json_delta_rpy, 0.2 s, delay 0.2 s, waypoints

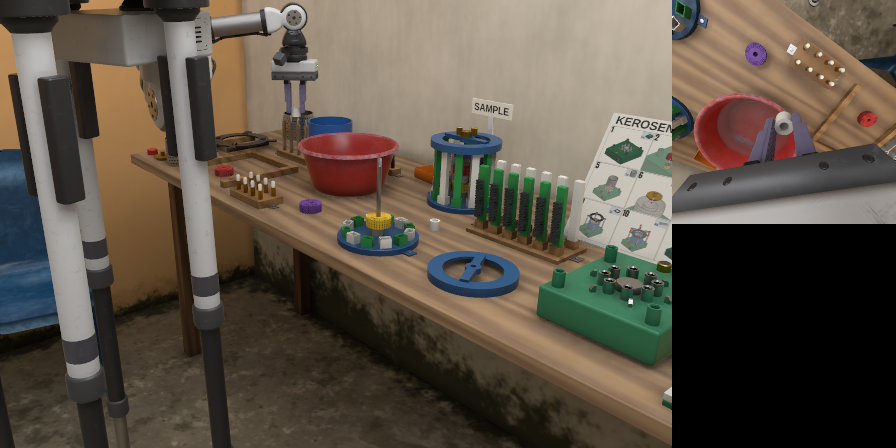R 676 41 239, 0 0 -100, -42 91 0, 23. Base. Camera -674 -963 558, 78 51 -35, 55 -84 0

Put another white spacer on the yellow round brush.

{"arm": {"position": {"x": -40.2, "y": -99.5, "z": 0.9}, "rotation": {"roll": -0.5, "pitch": 0.1, "yaw": -3.8}, "grip": 0.00}, "base": {"forward": -0.7, "left": 0.1, "turn_left": 0.0}}
